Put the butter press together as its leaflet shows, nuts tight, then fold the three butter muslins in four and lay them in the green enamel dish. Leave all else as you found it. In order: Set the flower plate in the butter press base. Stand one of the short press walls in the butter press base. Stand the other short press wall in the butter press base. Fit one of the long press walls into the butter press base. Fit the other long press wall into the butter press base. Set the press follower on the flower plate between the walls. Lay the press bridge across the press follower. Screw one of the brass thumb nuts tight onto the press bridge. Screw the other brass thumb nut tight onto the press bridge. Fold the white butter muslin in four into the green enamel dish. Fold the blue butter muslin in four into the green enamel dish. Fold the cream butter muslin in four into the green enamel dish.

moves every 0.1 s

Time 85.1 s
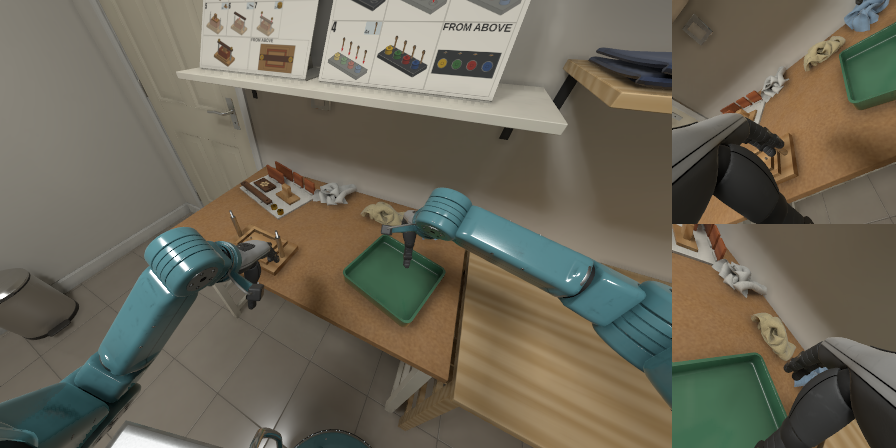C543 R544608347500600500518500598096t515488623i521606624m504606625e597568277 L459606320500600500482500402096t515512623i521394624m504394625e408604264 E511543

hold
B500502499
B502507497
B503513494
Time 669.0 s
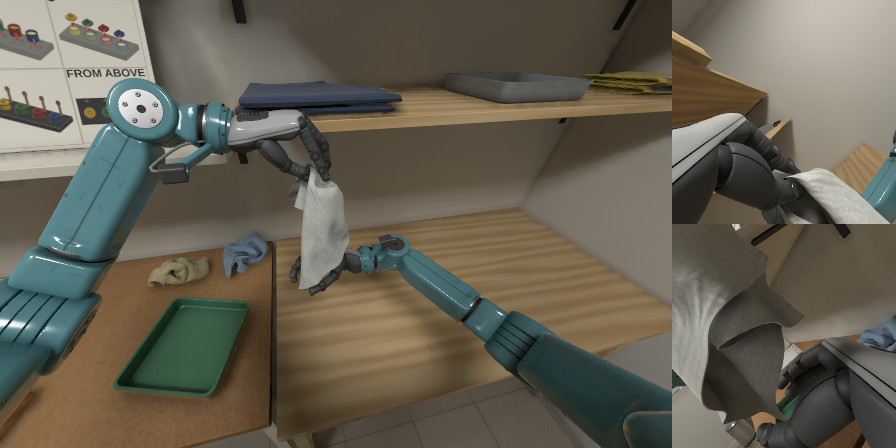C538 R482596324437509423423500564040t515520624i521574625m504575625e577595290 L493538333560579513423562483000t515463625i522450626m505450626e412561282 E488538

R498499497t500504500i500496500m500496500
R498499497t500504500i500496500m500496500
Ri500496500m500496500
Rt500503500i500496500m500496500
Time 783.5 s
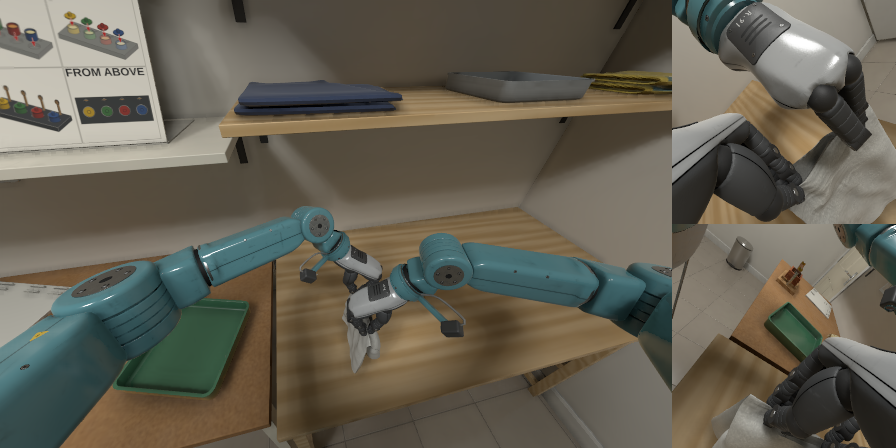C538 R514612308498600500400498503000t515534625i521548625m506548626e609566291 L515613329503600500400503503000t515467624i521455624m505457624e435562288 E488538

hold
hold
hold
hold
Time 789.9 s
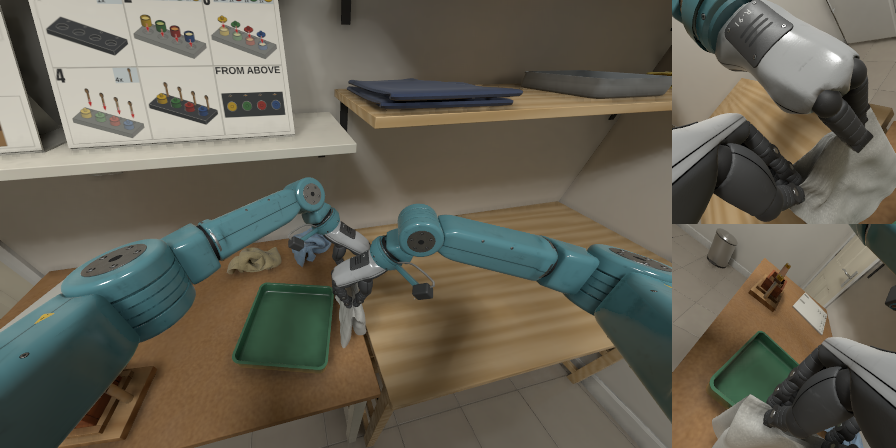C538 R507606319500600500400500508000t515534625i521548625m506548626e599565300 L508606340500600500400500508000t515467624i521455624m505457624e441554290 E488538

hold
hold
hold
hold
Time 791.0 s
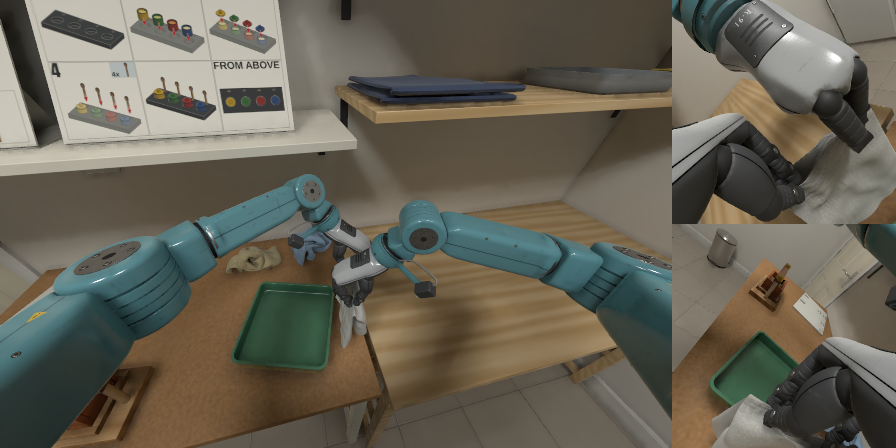C538 R507603318500600500400500508000t515534625i521548625m506548626e600563299 L509603339500600500400500508000t515467624i521455624m505457624e441552290 E488538

Re500508505 Le493507505
R500498500e500510506 L500498500e493508505
Re500511507 Le493509506
Re499512508 Le492510507
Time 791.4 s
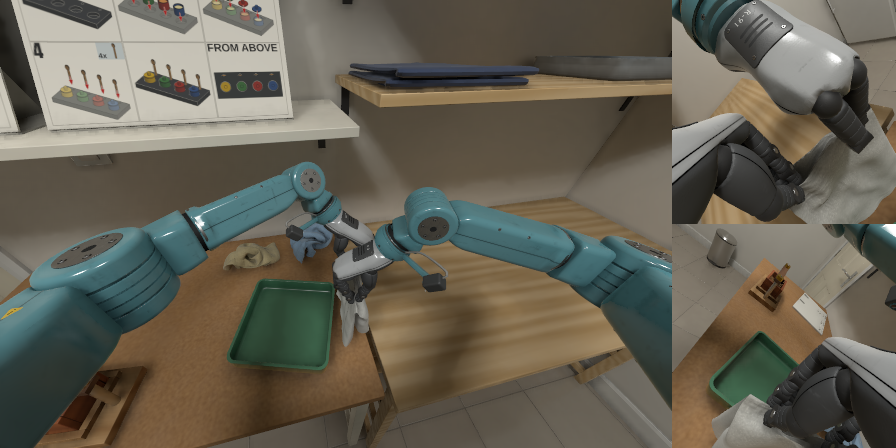C538 R507595316500600500400500508000t515534625i521548625m506548626e600560299 L509595337500600500400500508000t515467624i521455624m505457624e438549289 E488538

Re499513509 Le492511507
Re499513509 Le493511507
Re498513509 Le494511507
Re498512509 Le494511507
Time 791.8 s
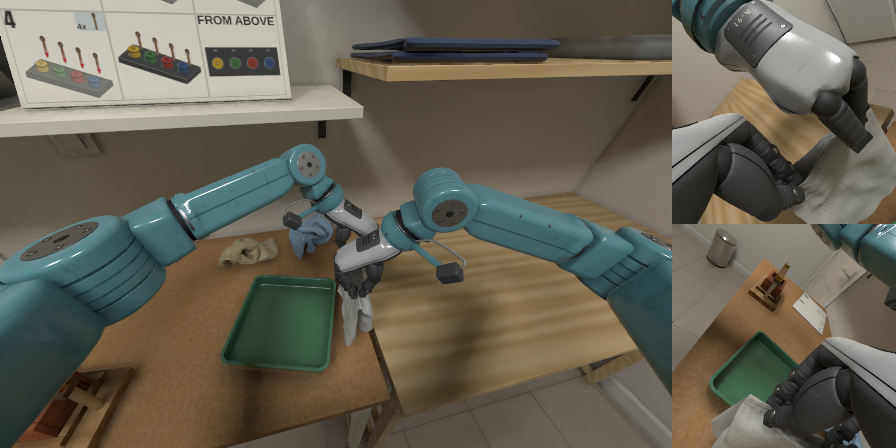C538 R508586312500600500400500508000t515534625i521548625m506548626e600557299 L510586333500600500400500508000t515467624i521455624m505457624e436544289 E488538

Re498512510 L500500500e494511507
Re497513510 Le494511507
R500500500e497512509 Le495510507
Re497510508 L500500500e497509506
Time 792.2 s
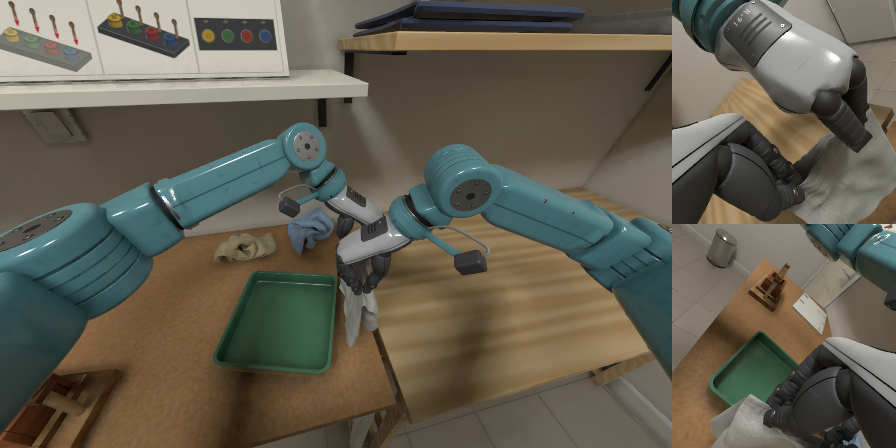C538 R509577308500600500400500508000t515534625i521548625m506548626e600553300 L511577329500600500400500508000t515467624i521455624m505457624e435540288 E488538

R500501500e498508507 Le497508505
Re498507506 L500501500e498506504
R500501500e498505505 Le498505503
Re499504503 L500501500
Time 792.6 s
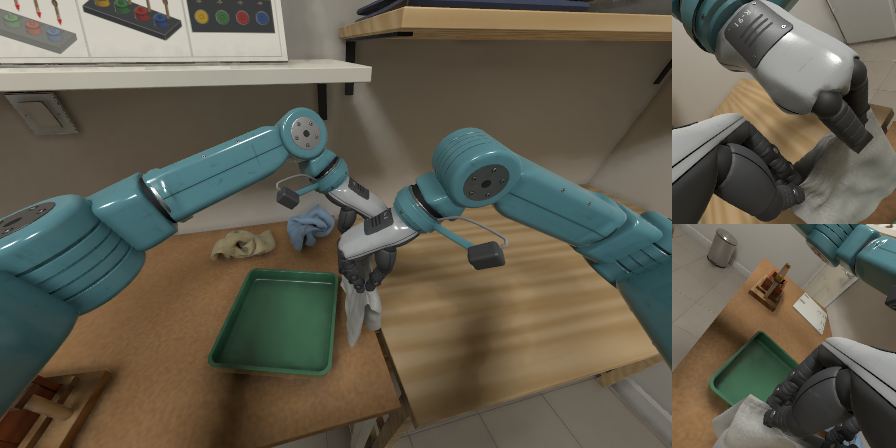C538 R510573305500600500400500508000t515534625i521548625m506548626e600551300 L511573327500600500400500508000t515467624i521455624m505457624e434538287 E488538

hold
hold
hold
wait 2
R499502500 L499502501
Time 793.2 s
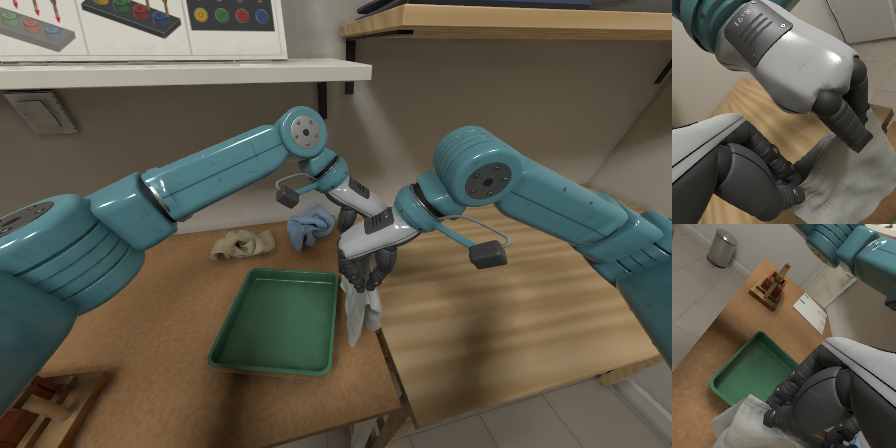C538 R510572305500600500400500508000t515534625i521548625m506548626e600552300 L511572327500600500400500508000t515467624i521455624m505457624e434538287 E488538

R498504501 L498504501
R497506501 L496506501
R496507501 L495507501
R495508501 L495508502
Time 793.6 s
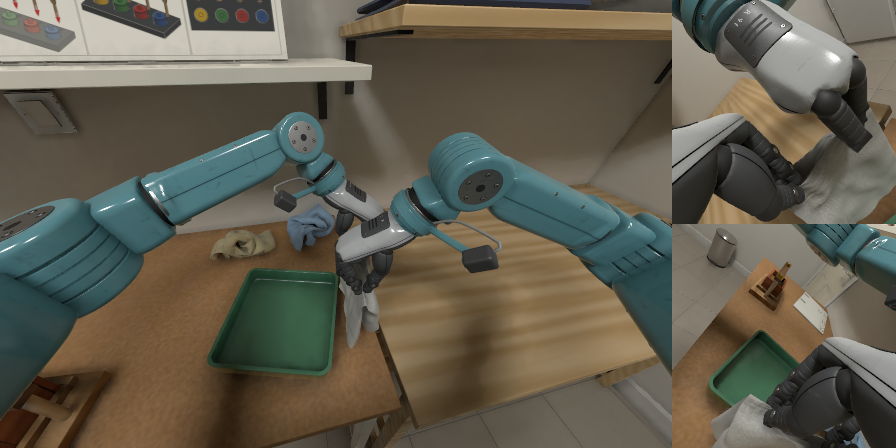C538 R508575306500600500400500508000t515534625i521548625m506548626e599553301 L510575327500600500400500508000t515467624i521455624m505457624e433539287 E488538

R494509501 L494509502
R492510501 L492510502
R491511502 L491511501
R489511502500500499500 L489511502
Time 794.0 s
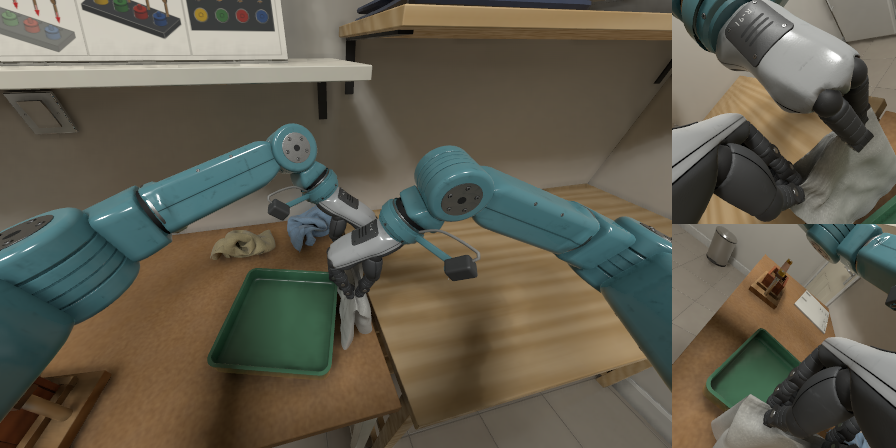C538 R505579306500600500400500508000t515534625i521548625m506548626e597555302 L507579328500600500400500508000t515467624i521455624m505457624e430542287 E488538

R487512502 L487512502499499499500
R486511501500500498500 L486512502499499498500
R485511501500500497500 L485511502500500497500
R484510501500500497500 L484510501500501497500
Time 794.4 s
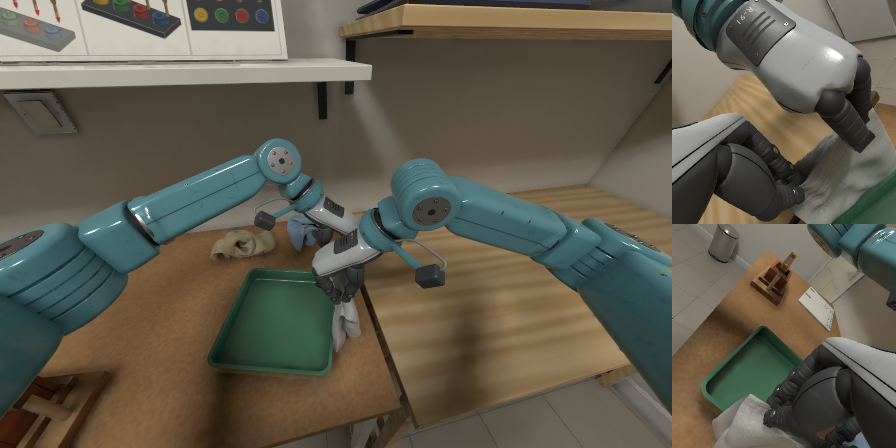C538 R499583307503600500400503508000t515534625i521548625m506548626e590557304 L501584329503600500400503508000t515467624i521455624m505457624e425546286 E488538

R483510501500500497500 L483509501500500497500
R483509501500500497500 L483509501500500497500
R483509501500500497500 L483509501500500497500
R483510501500500498500 L483510501499500497500
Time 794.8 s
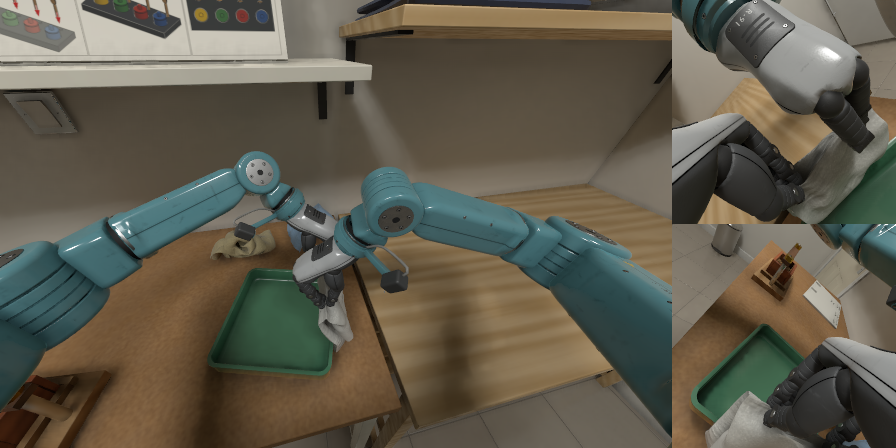C538 R492588308508600499401508508000t515534625i521548625m506548626e581559308 L494587329507600500401507508000t515467624i521455624m505457624e418551284 E488538

R484510501500500498500 L483511502499500498500e488506495
R484510501500500498500 L484511502500500498500e488505495
R484510502500500498500 L484510501500500498500
R485511501500500498500 L484510501500500498500
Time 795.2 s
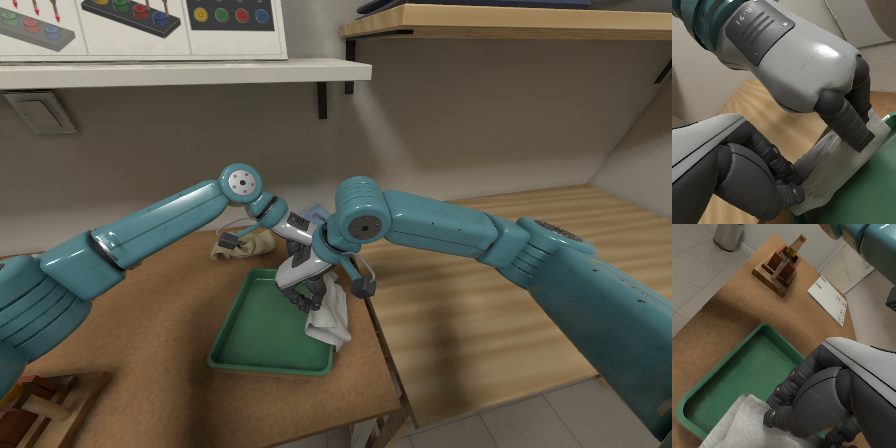C538 R485592308511599499401511508000t515534625i521548625m506548626e574560309 L487592330511599499401511508000t515467624i521455624m505456624e413554281 E488538

R485511501500500498500 L485511501500500498500
R484510501500500498500 L485511502500500498500
R484510501500500498500 L484510502500500498500
R484510501500500498500 L484511501499500498500
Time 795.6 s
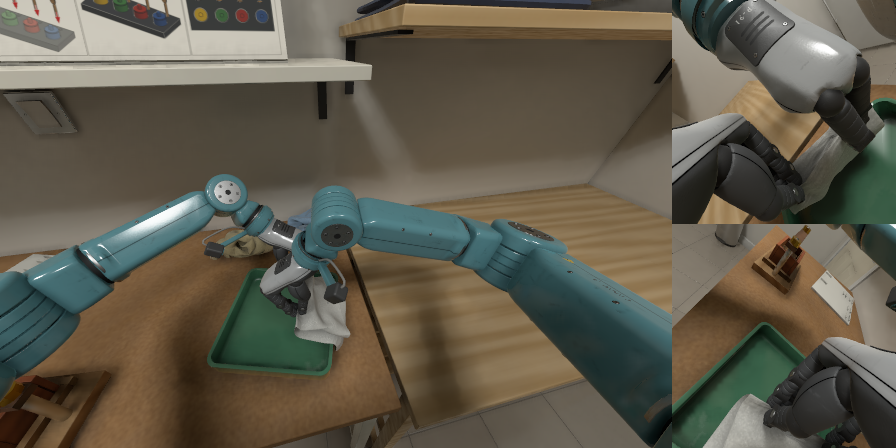C538 R479596309514599499401514508000t515534625i521548625m506548626e566561310 L481596330514599499401514508000t515467624i521455624m505456624e409557279 E488538

R485511501500500498500 L484511501499500497500
R485511501500500498500 L484511501
R484511501500500498500 L484510501500500498500
R484511501500500498500 L485511502500500498500
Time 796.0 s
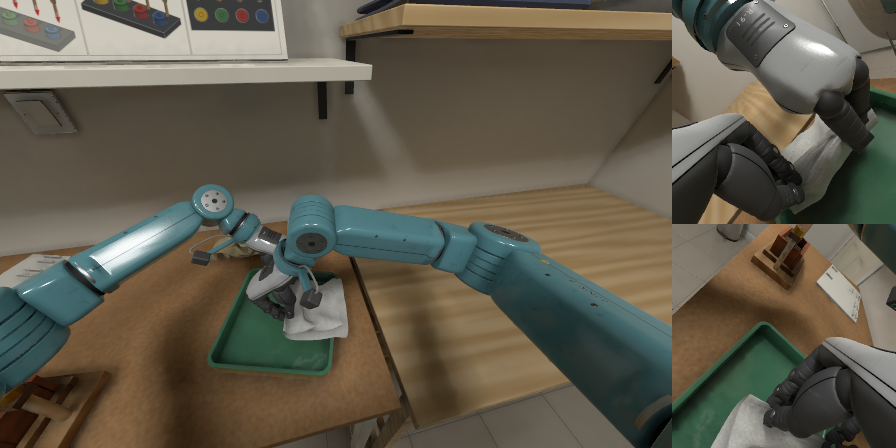C538 R472601309517598499402518508000t515534625i521548625m506548626e558563310 L474601330518598498402518508000t515467624i521455624m505456624e406561276 E488538

R485511502500500498500 L484511502500500498500
R485511502500500498500 L485511501500500498500
R484511501500500498500 L484511501500500498500
R484510500500500498500e481498498 L484511501500500498500
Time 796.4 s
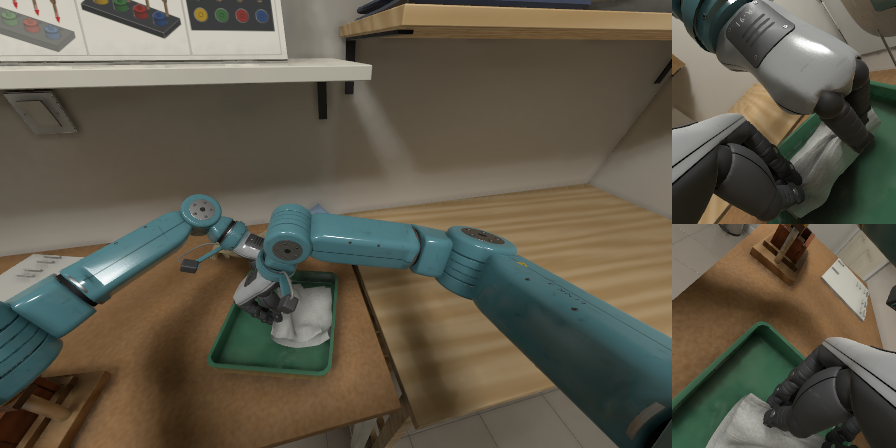C538 R466606310521598498403521508000t515534625i521548625m506548626e550564309 L467606331521598498402521508000t515467624i521455624m505456624e404564274 E488538

R484510501500500498500 L484511501500500498500
R484510501500500498500 L485510502500500498500
R485510501 L485510502
R486509501500500499500 L486509501500500499500
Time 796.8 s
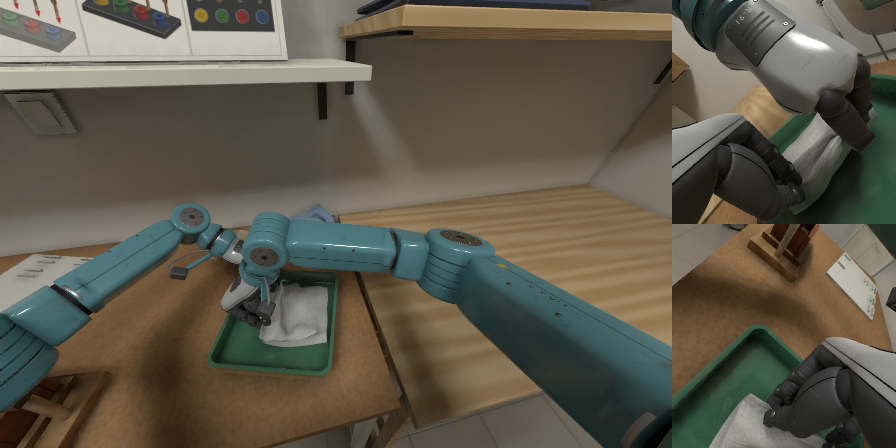C538 R459610310524597498403524508000t515534625i521548625m506548626e543564308 L461610332523597498403523508000t515467624i521455624m505456624e403566272 E488538

R487508501500500499500 L487507501500500499500e496500498
R488507501500500499500 L488507501500500499500
R490506501 L490506501500500499500
R492505500e491497498 L492505501
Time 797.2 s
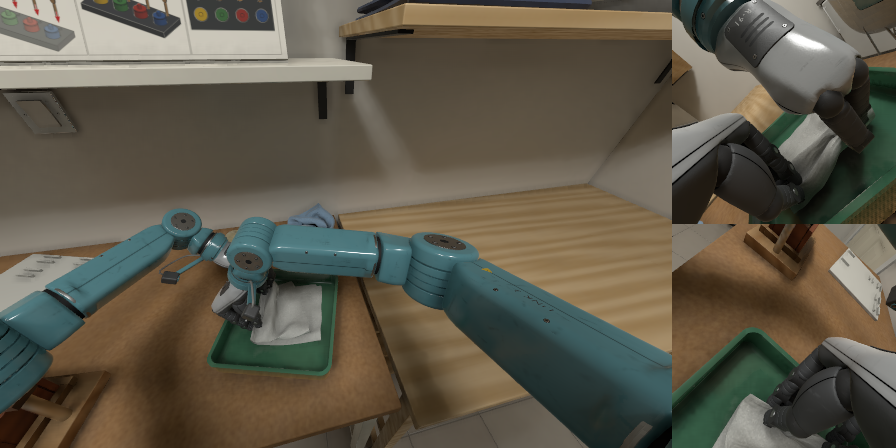C538 R454613311525597498404525507000t515534625i521548625m506548626e537564306 L456613332525597498404525508000t515467624i521455624m505456624e402567271 E488538

R493504500500500499500e492494499 L493504501
R495503501e493493500 L494503500
R496502501e496494500 L496503500500500499500
R498501500e498496500
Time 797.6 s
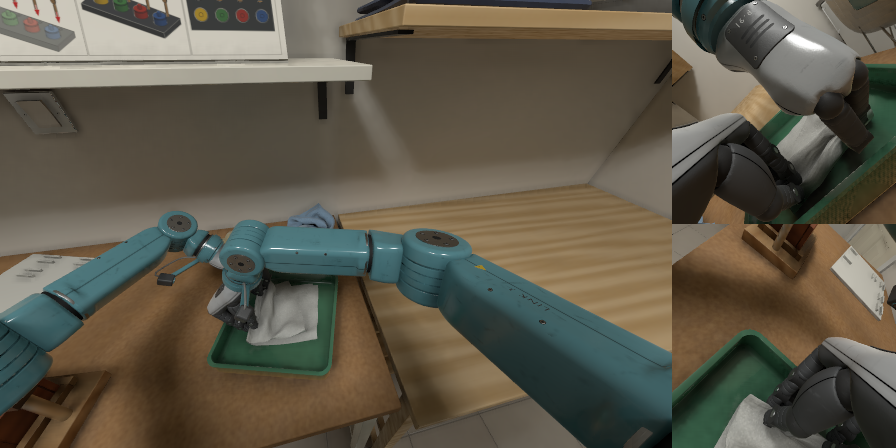C538 R452615311526596498404526507000t515534625i521548625m506548626e534562306 L453615332526597498404526508000t515467624i521455624m505456624e401567271 E488538

L500501500
hold
hold
hold
R500500500500500501500t504531487i498483492m499490494 Lt503475490i498514492m500504496
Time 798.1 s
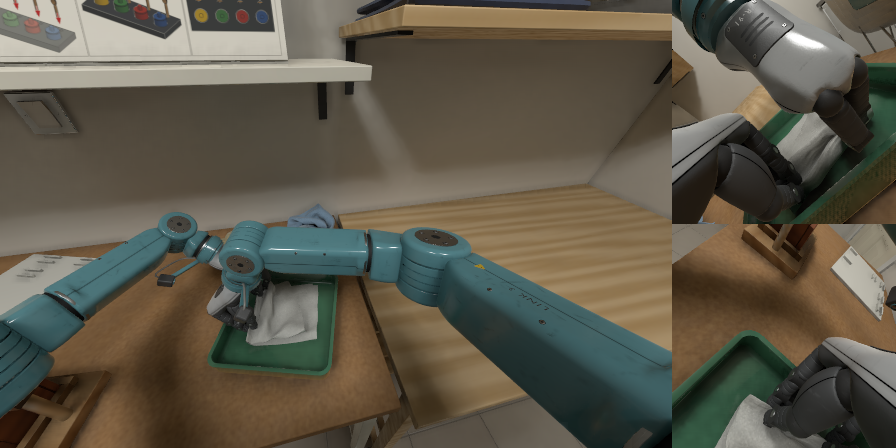C538 R452615311526597498404526507000t515534625i521548625m506548626e534561306 L453615332526597498404526508000t515467624i521455624m504456624e402568271 E488538

R501500500t502515494i500501500m498502498 L501500500500500501500t501488496i500500499m500492500
R502500500500500502500t500497499i500514501m498515500 L502501500500500502500t500503500i500485502m500480502
R502501500501500503500t500490499i500519501m498518499 L502501500500500502500t500509501i500478501m500481502
R503501500501500503500t500486500i500518500m499517499 L502501500500500502500t500513502i499478500m501487501
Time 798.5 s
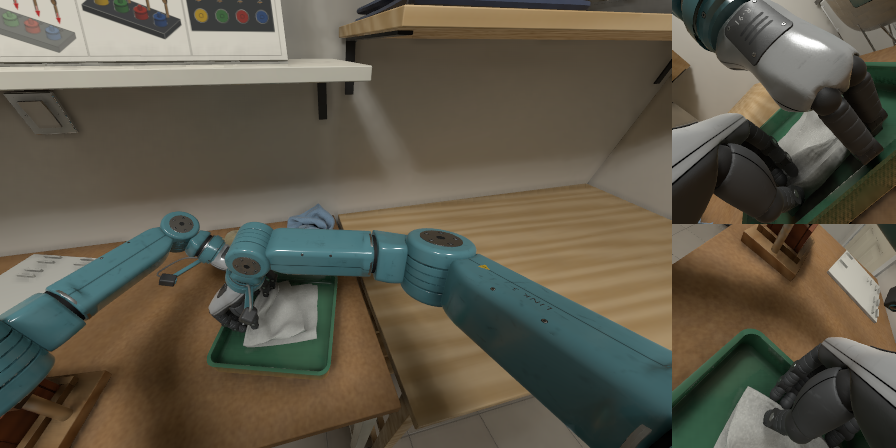C538 R452615311522597499403522508017t515530624i521563626m505562625e536562306 L454615332524597498403524508017t515470624i521438625m504438625e402567271 E488538

R503501499500500503500t500491500i500511499 L502501500t500508501i500488500m500490500
R502501499500500503500t500497500i500504499m499509500 L502501500500500502500i500497500m500494500
R502501500500500502500m499506501 L502501499
R501501500500500502500 L502500499500500501500
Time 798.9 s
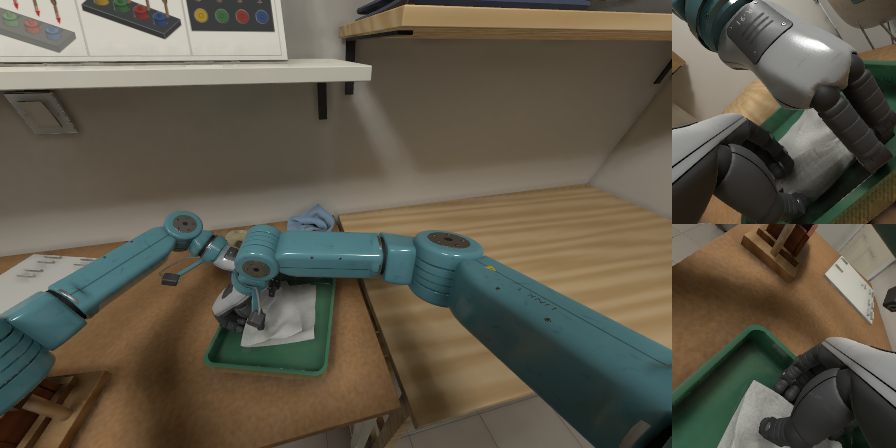C538 R453615311519598499402519508031t515524624i521569625m504572625e539564307 L455616332522598498403522508029t515476624i521431625m504431625e402567271 E488538

R501501500i500499500 L501500500500500501500
R501501500500500501500m500501501
Rm500499500
R500500500m501497500
Rm501497500
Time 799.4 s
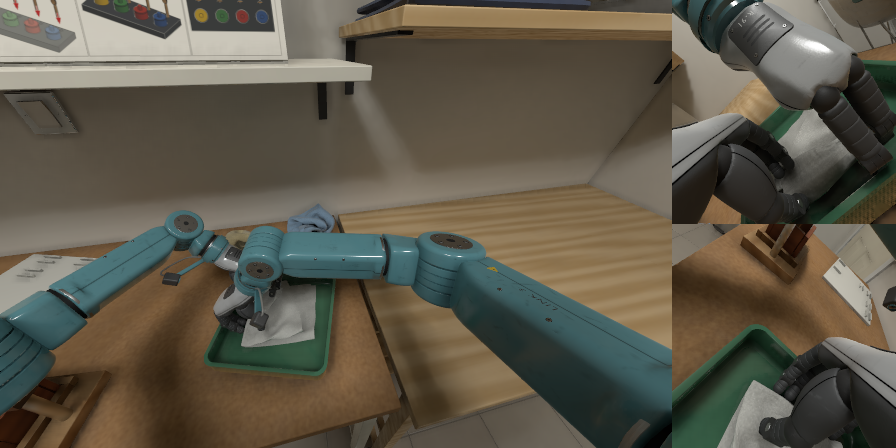C538 R453616311517599499402517508030t515524624i521568625m504571625e541564307 L455616332521598498402521508030t515476624i521431625m504431625e402567271 E488538

R500499500
R500495500500500501500m500499500 L501495500500500501500
R501489500500500502500 L502490500500500502500
R502483500500500503500 L503483499500500503500
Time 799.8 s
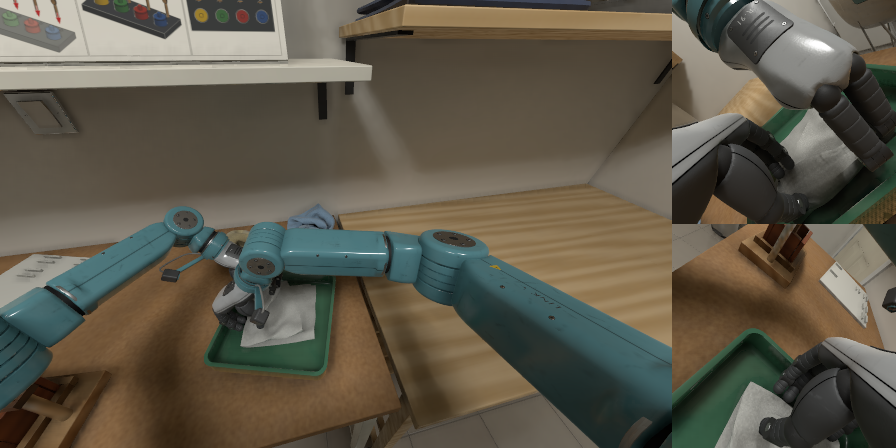C538 R453612311515599499401515508030t515524624i521568625m504570625e541564307 L455613332519598498402519508030t515476624i521431625m504431625e402566272 E488538

R502478500501500504500 L503478499501500503500
R503475500501501505500 L502475500501499503500
R505475500500503505500 L501475500500497503500
R507477500500506504500 L500477499500493502500
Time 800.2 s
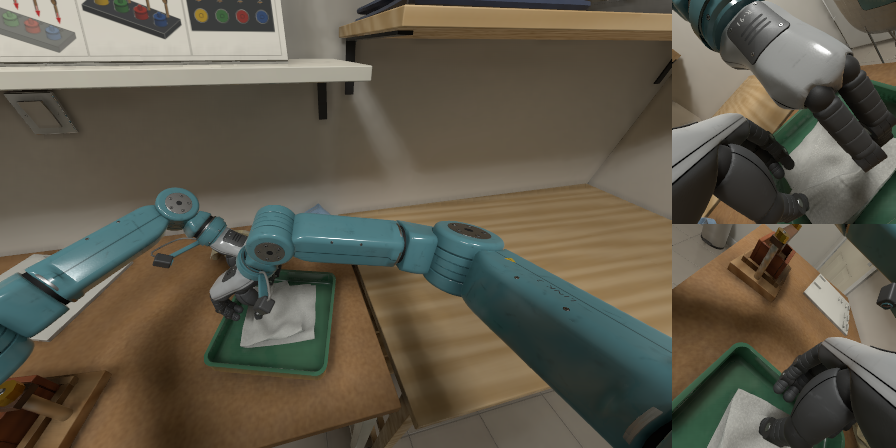C538 R455602311508600499401508511030t515524624i521568625m504570625e546561309 L456602332514599499401514505030t515476624i521431625m504431625e399561272 E488538

R509480501501509503500 L498480499500490500500e485489493
R512482501502510503500 L495482499500489499500
R516483501501510503500 L493483499500488499500
R520483502501511503500e522492504 L491483499500488499500
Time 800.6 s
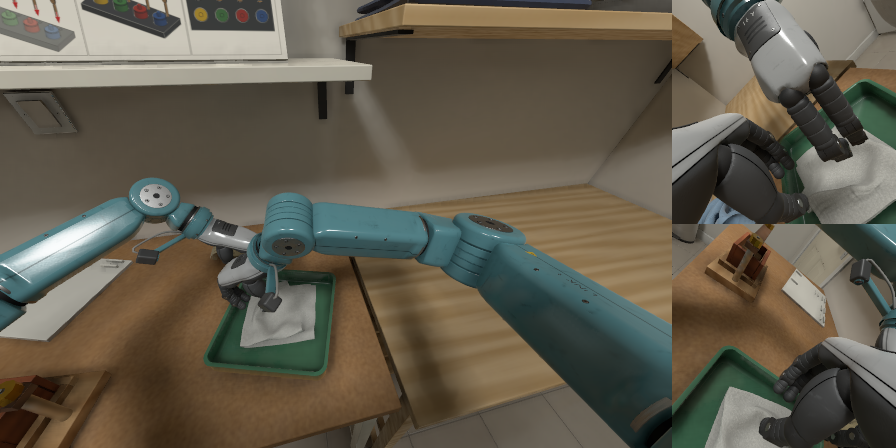C538 R461594311503600500403503525030t515524624i521568625m504570625e553559311 L454594331515599502402515488030t515476624i521431625m504431625e393557268 E488538

R523484502501511503500 L488484498500488499500
R526486503501510503500 L486486498500488499500
R529487503501510502500 L485487498500488499500
R532489503501511502500 L483488498500488499500
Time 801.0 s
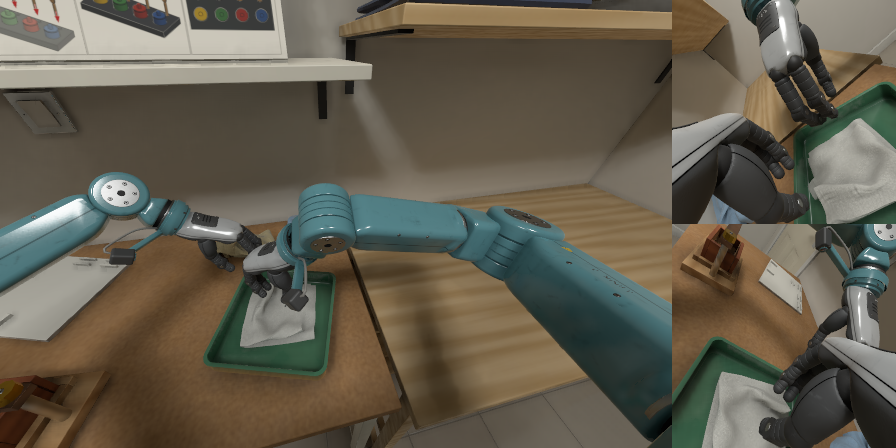C538 R472588312499600502409498540030t515524624i521568625m504570625e564556311 L448588331515599505406516470030t515476624i521431625m504431625e386554262 E488538

R535490503501511503500 L480490498500488500500
R538492503501510503500 L478491498500488500500
R540493504501510502500 L477493498500489499500
R537495504501509502500 L478495499501490499500
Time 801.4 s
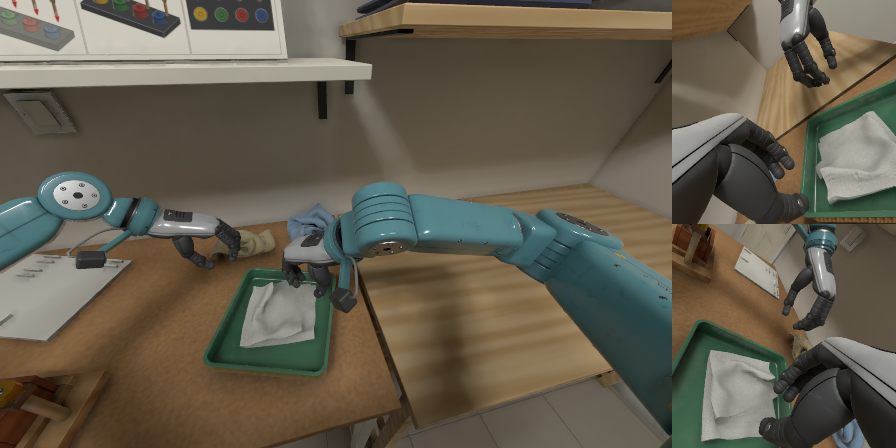C538 R488584314495600504416493554030t515524624i521568625m504570625e580556309 L438585330515599508413517455030t515476624i521431625m504431625e380552255 E488538

R532497504500508502500e533496489 L480498499500491500500e490494486
R525499503500506501500 L485499499500494500500
R518500502500504501500 L489499499500496500500
R509500501500502500500 L494500499
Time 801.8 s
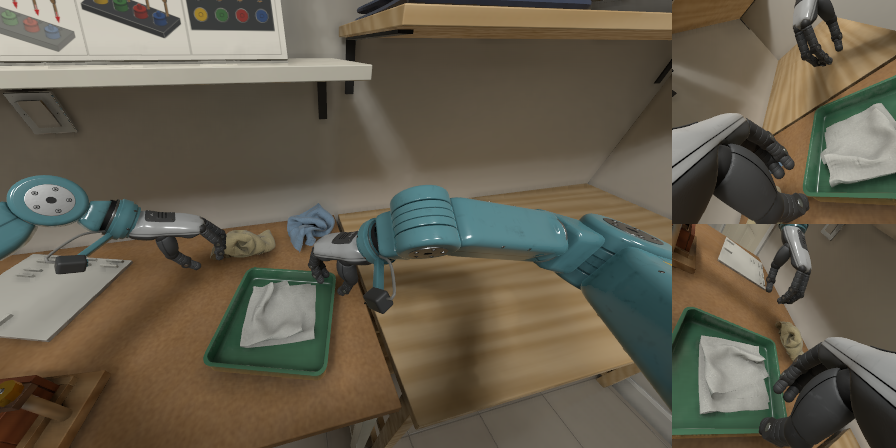C538 R498584315493600505421491561030t515524624i521568625m504570625e591555304 L432584330514599509417517447030t515476624i521431625m504431625e377551250 E488538

L498500500500499500500
hold
hold
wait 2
L504500500500502500500t500505500i500494500m500494500
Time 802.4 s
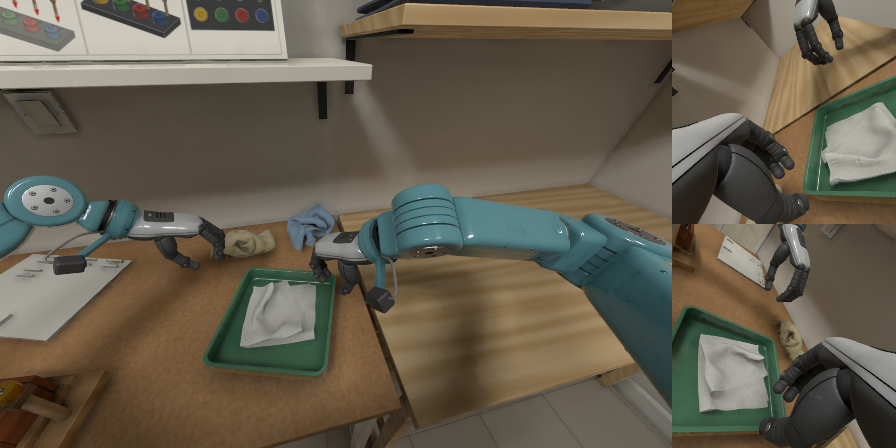C538 R498584315494600505421492561030t515524624i521568625m504570625e592555304 L432584330514599509417517447030t515476624i521431625m504431625e376551250 E488538

L509501501500504501500t500511500i500488500m500488500
L515501502500506501500t500511500m500488500
L519502503499507502500i500493500m500493500
L523503503499510503500
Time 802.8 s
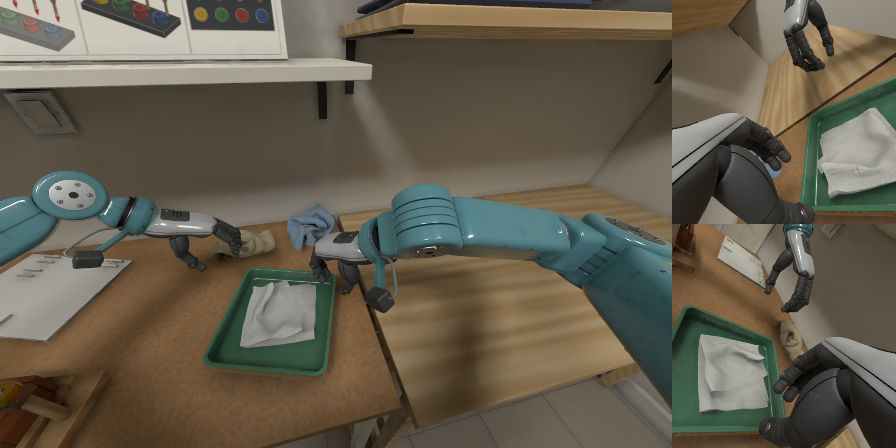C538 R498584315494600505421492561030t515524624i521568625m504570625e592555304 L439585330513599507412515455053t515487624i521419625m504419625e379551254 E488538

L525505503499512503500
L524507503499512502500
L523508503500512502500
L522510502500512503500
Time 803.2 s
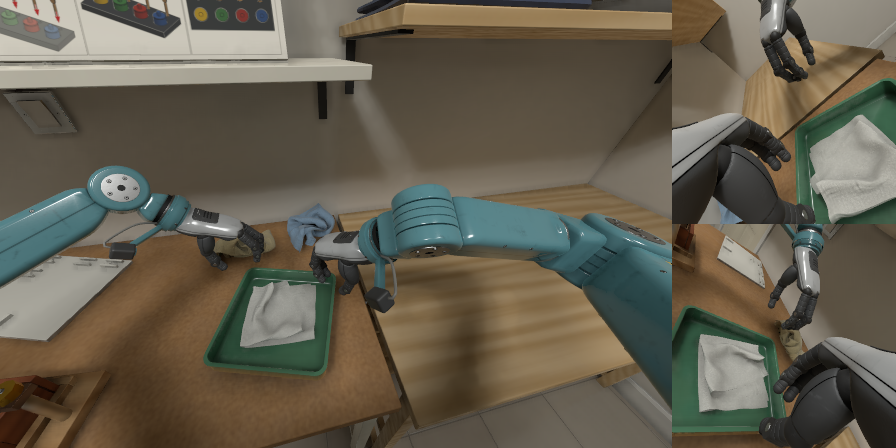C538 R498584315494600505421492561030t515524624i521568625m504570625e592555304 L449588332510599505405511472054t515487624i521419625m504419625e386553263 E488538

L520511502499512503500
L517512502499512503500e518500516
L515514502499512503500e517500514
L512515501500513503500
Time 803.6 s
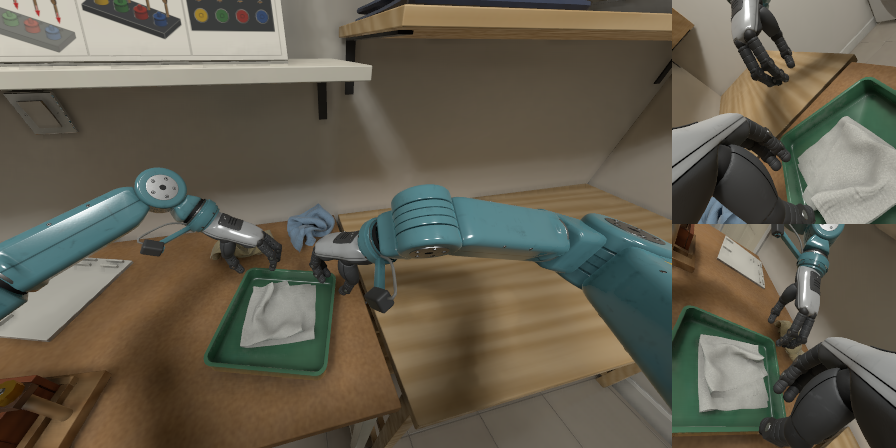C538 R498584315494600505421492561030t515524624i521568625m504570625e592555304 L456594332506600502401506490054t515487624i521419625m504419625e394553270 E488538

L510516501500513503500
R500500500 L508516501499512503500
L505517501499511503500
L503522500500507502500
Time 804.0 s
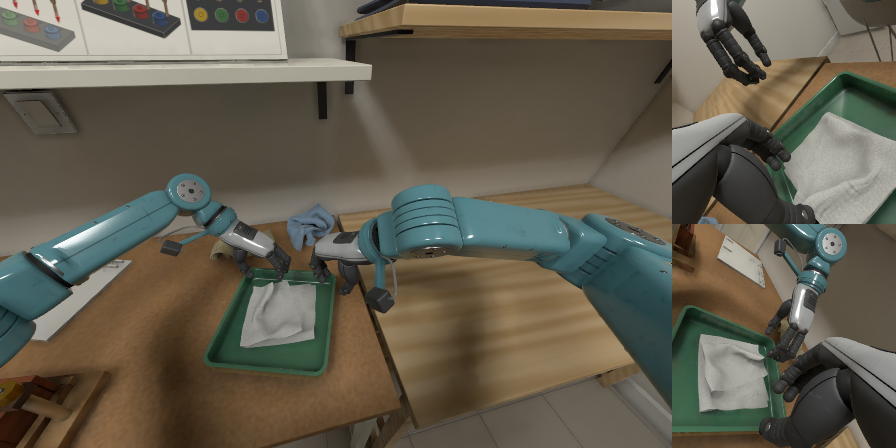C538 R498584315494600505421492561030t515524624i521568625m504570625e592555304 L459601333502600500400502507054t515487624i521419625m504419625e401555275 E488538

L501526500
L500528500500500500500
L500526500
L501521500
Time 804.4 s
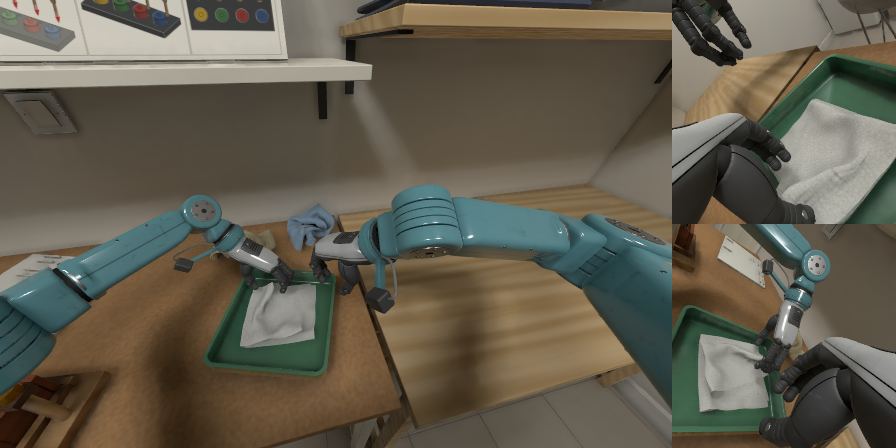C538 R498584315494600505421492561030t515524624i521568625m504570625e592555304 L459612333502600500400502508054t515487624i521419625m504419625e404561275 E488538

L500515500
L500508500
hold
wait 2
L500502500
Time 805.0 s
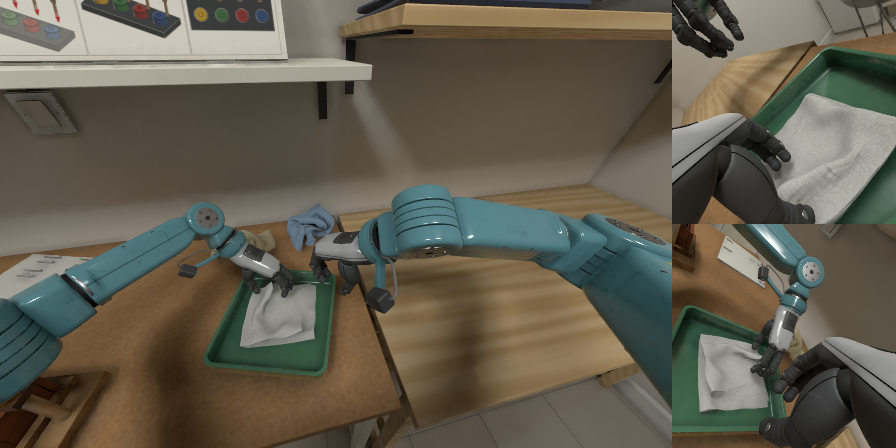C538 R498584315494600505421492561030t515524624i521568625m504570625e592555304 L459615333502600500400502508054t515487624i521419625m504419625e404563274 E488538

L500504500
L500505500
L500504501
L500503500
